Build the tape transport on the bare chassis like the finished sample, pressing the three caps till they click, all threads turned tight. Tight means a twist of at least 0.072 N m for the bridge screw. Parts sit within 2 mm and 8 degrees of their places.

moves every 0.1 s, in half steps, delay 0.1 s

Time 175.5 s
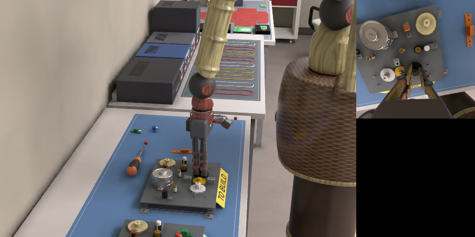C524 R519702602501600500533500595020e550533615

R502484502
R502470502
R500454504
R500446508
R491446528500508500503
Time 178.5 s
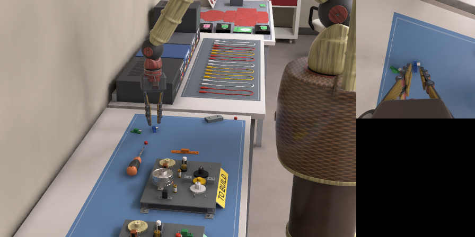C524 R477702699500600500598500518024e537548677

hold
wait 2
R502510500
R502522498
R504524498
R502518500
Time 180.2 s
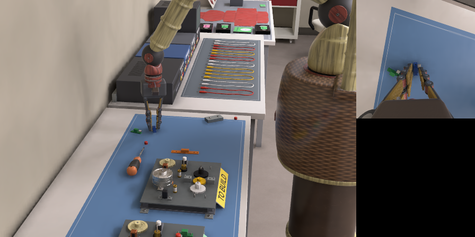C524 R477707698500600500598500518016e535553678

hold
hold
hold
hold
R504474500
R504450496500498500500
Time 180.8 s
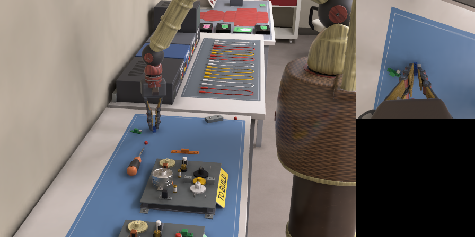C524 R477707698500600500598500518011e535553678

R507418480500494500500
R518406457500488498500
R526414425500480498500
R535438398500472498500
R538468380498466498500
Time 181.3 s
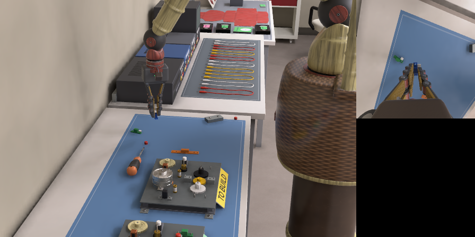C524 R480689690499600500597501526011e541536671

R540488374498466498500
R542498374498466498500
R542498374498464500500
R542496374498464500500
R544498374498464498500
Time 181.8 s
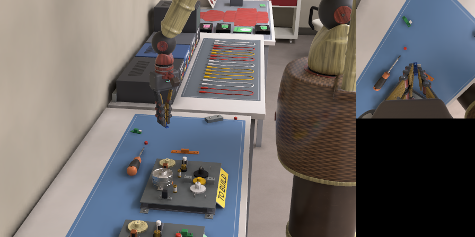C524 R489685657500600501584500554011e545527652

R544498374498464498500
R542498374498464500500
R542498374498466500500
R542498372498466500500
R542498372498464500500
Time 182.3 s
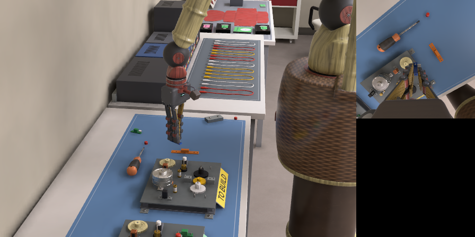C524 R500685624500600501563499578011e550524631

R540498374498464498500
R542498374498464498500
R540500374496466500500
R540506376496466500500
R538514386498468500500
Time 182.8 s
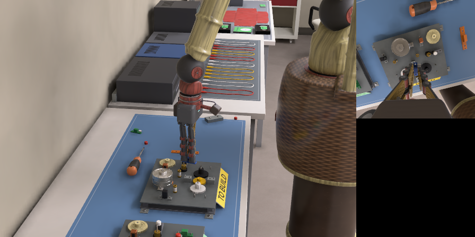C524 R510685590500600501535499594011e556524611

R532530409498474498500
R523540437498482500500
R514542469
R506532490498496500500
R502518500
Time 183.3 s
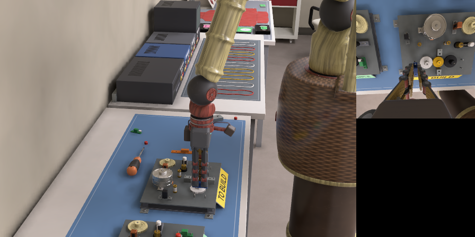C524 R516694569500600501516499599011e557532597

R502508502498500500500
hold
R504500500
hold
hold
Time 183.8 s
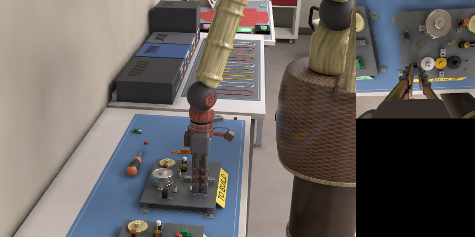C524 R516697569500600500515500599011e556534596

hold
hold
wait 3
R502498502
R502500502
R502502502
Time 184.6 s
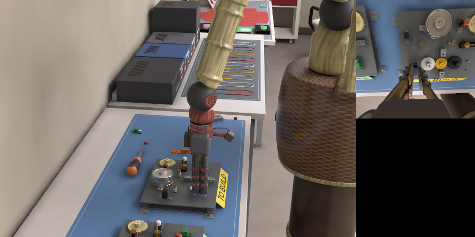C524 R516697569500600500515500599011e556534596

hold
R504500502
R504500502
R504502502
R502502500
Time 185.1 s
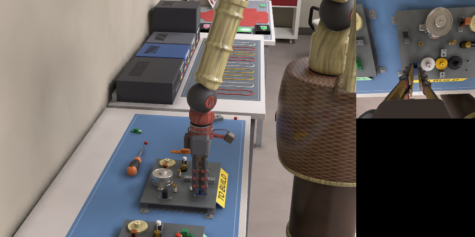C524 R516698570500600500515500599011e555535596

R502502500
R502504500
hold
hold
R502500500
R502496500
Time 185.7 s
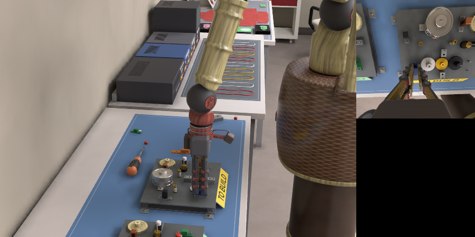C524 R516699570501600500515500599011e555536596

R502492500
R502488502
R502488502
R504492502
hold
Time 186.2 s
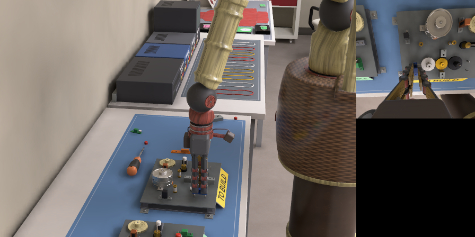C524 R516698569500600500515500599011e556535596

hold
hold
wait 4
R502498502
R502500500
R502500500
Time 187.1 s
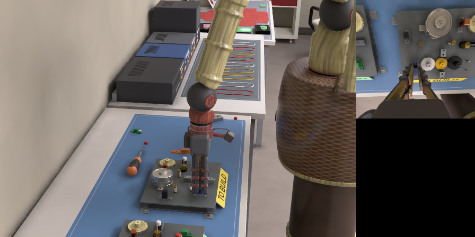C524 R516698569500600500515500599011e556535596

R502500500
hold
R504500502
R502502502
R502504502
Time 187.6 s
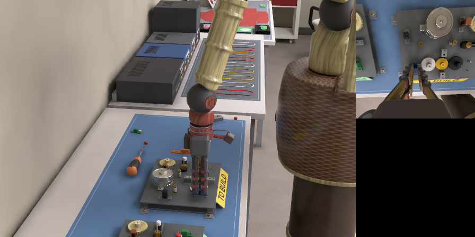C524 R516699569501600500515500599011e555536596

hold
hold
hold
R504502500
R504508500
R502510502
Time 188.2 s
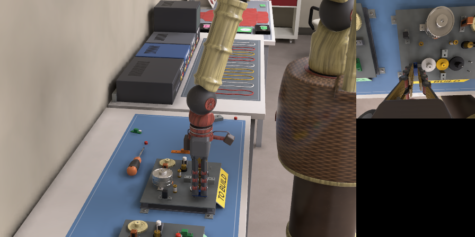C524 R516700569500600500515500599011e555537596

R502506502
hold
hold
R502500502500502500510
R502500502500500502506
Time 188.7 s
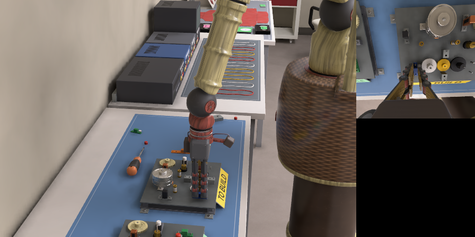C524 R516701569500600500515500599011e554538595

R504500502500500502500
hold
hold
R502498500
R502488500
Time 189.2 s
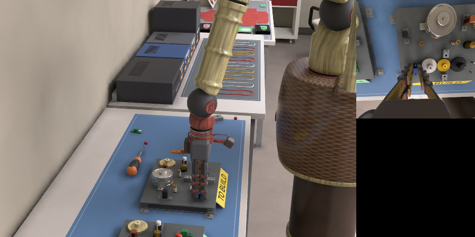C524 R516702569500600500516500599017e554538595

R504470502500500500500
R502452504
R500442506
R491444528500502500506
R473450561500504500500
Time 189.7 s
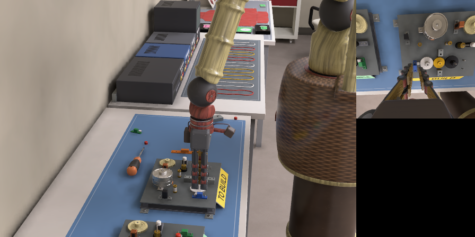C524 R516692570500600500516500599017e557532597

R459464594500506498500
R451480612500508500500
R450492618502508500500
R452496618502508500500
R450496618502508500500
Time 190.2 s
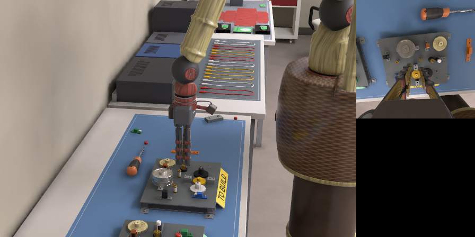C524 R504686596500600500522500598023e553526613

R452498618502508500500
R450498618502506500500
R448498618502506502500
R448496620502508502500
R450498620502508500500
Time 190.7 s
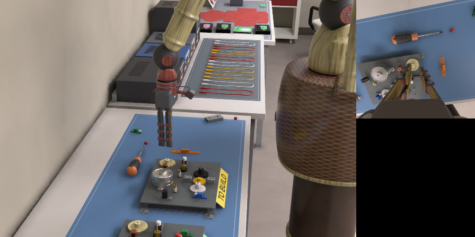C524 R490686627500600499528501596023e545527632

R448496618502508500500
R448498618502508502500
R448496618502508502500
R450498618502508500500
R448496618502508500500
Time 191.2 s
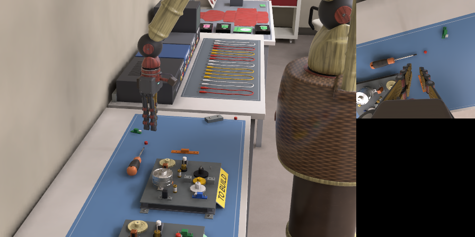C524 R476686658501600499535501594023e540532651

R450500618502506502500
R450508614502506502500
R455524606502506502500
R464542586502506502500
R477554559502504502500
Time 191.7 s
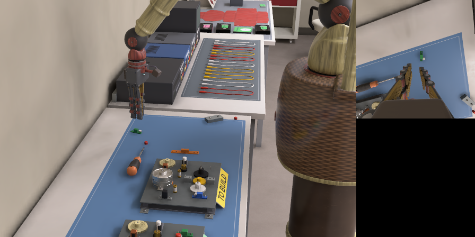C524 R463690687501600499541501591023e534543668

R489552529
R498538510
R502524500
R504512498
R502504500
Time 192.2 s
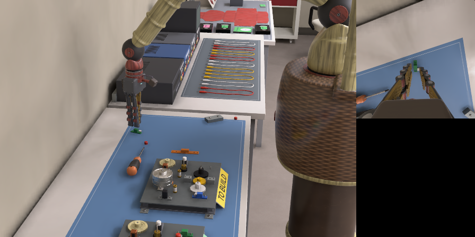C524 R460701693500600500542500591023e530555673

R500498502500502500500
hold
R502498500500500500500
hold
hold
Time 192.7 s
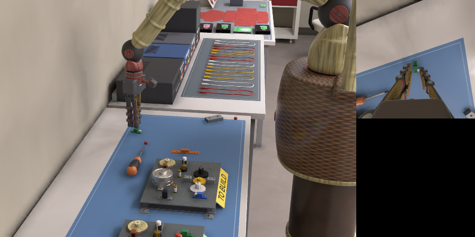C524 R460702693500600500542500591023e530556673

R504496500
hold
R504498500
R504508500
R504520500
R504522500
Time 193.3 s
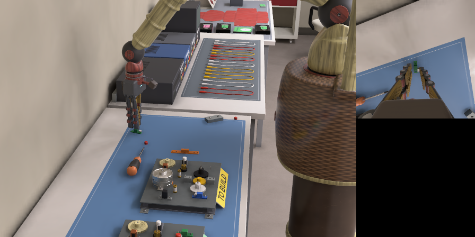C524 R460703693500600500542500591023e530557673

R502516500
R502506500
hold
hold
hold
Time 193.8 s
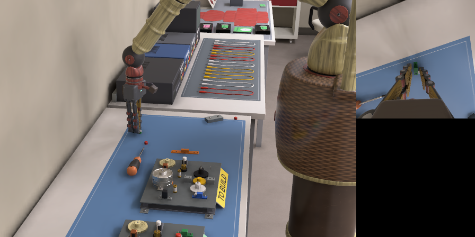C524 R460707693500600500542500591023e529560673

R502496502500502500477
hold
hold
hold
hold
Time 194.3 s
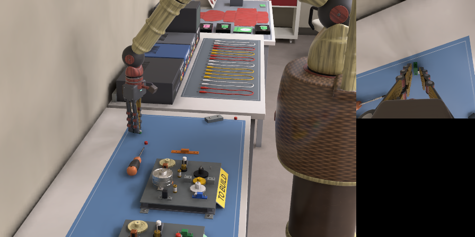C524 R460707693500600500543500590020e529560673

hold
hold
hold
hold
hold
R504478500500498500500
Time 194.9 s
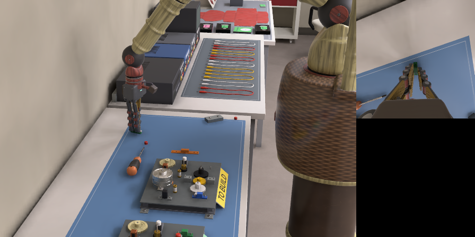C524 R460707693500600500543500590011e529560673

R506454496500494500500
R515424485500482500500
R527410471500466500500
R538418456500444500500
R547440444498430498500
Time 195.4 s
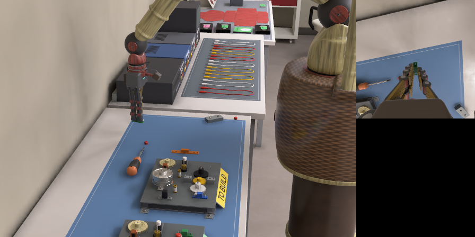C524 R463692689499600501526500597011e533548670

R551466436498424498500
R549482438500422498500
R551494438500420498500
R551494438498422500500
R553496436498422500500
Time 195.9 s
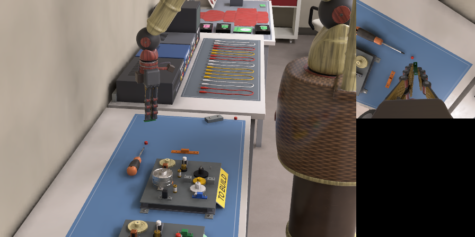C524 R476686672500600500457500590011e539534661

R553496436500422500500
R553496436500422498500
R551496438500422498500
R551498438498422500500
R551498438498422500500
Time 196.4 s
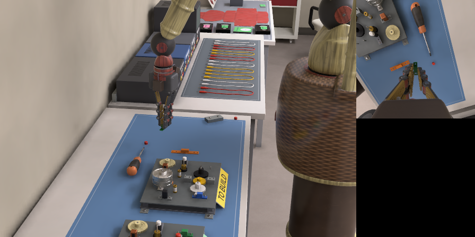C524 R489686655500600501408500540011e544528652

R553496438498424500500
R551496438500424500500
R553496438500422500500
R551496438500422498500
R551496438498422498500
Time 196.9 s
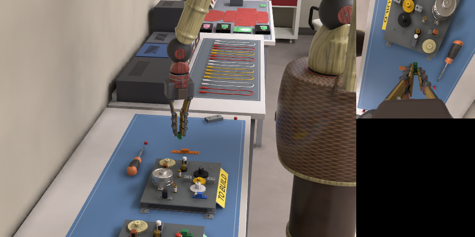C524 R502685638500600501405500470011e550523641

R551498436498422500500
R551500436498422500500
R553502438498424500500
R551508440498426500500
R547514444500430500500
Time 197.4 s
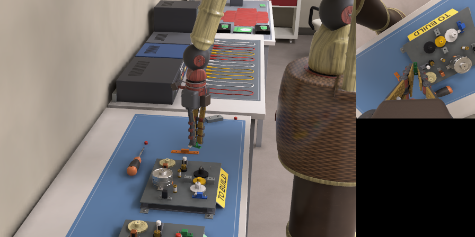C524 R515686622500600500447500415011e555520631

R538526456500442498500
R530534467498456498500
R519534483498476500500
R506526494
R504516500
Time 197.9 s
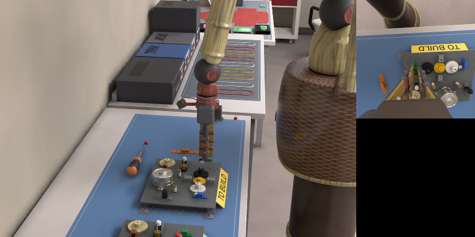C524 R522694612500600501485501401011e554525622

R504506502
R504500502
R502500502
hold
hold
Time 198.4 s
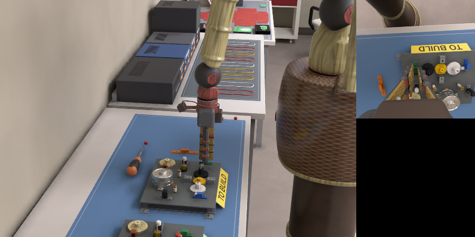C524 R522697612500600500484500401011e553528621

hold
hold
hold
R504496500
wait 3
R502498502500498500500
R502500502
R502502500
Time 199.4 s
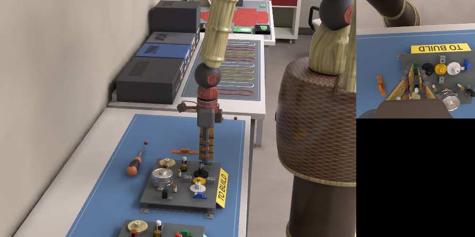C524 R522697612500600500485500401011e553528621

R502502500
hold
R502500502
R504502502
R504504502
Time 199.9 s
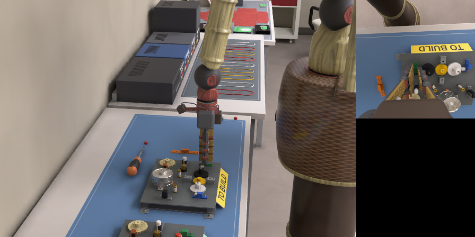C524 R522698612500600500485500401011e552529621

R502502500
R502502500
hold
hold
hold
R504502502
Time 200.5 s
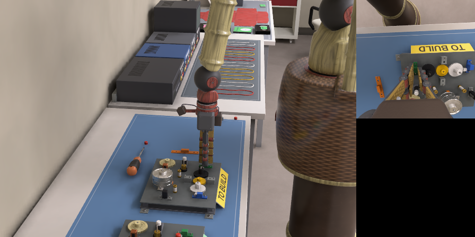C524 R522699612500600500485500401011e551530621

R504506502
R504508500
R502506500
hold
hold
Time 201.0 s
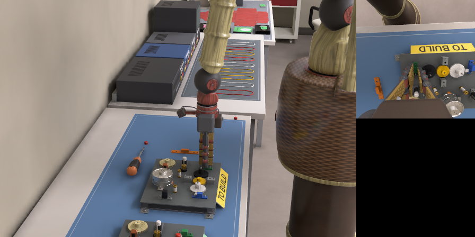C524 R522701612500600500485500401011e551531621

R504500502498500500510
R504500502498500500506
hold
hold
hold
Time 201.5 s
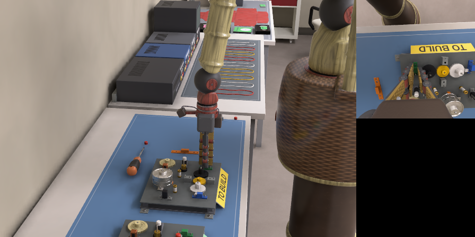C524 R523701612500600500485500401013e550531621

R502496500
R502484500
R502468500
R496450508500502500507
R485440519500504500500
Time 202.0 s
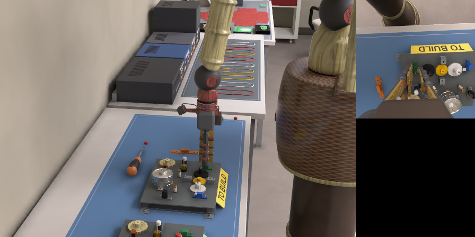C524 R522698612500600500485500401017e552529621

R464444542500510500500
R439458571500518500500
R417474592500524500500
R411488600502526500500
R411496600502526500500
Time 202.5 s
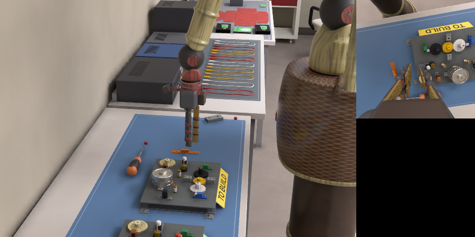C524 R508687628500600499471499404024e552522633

R413498598502528500500
R415498600502528500500
R415498600502526502500
R415508596502526502500
R419524592502524502500
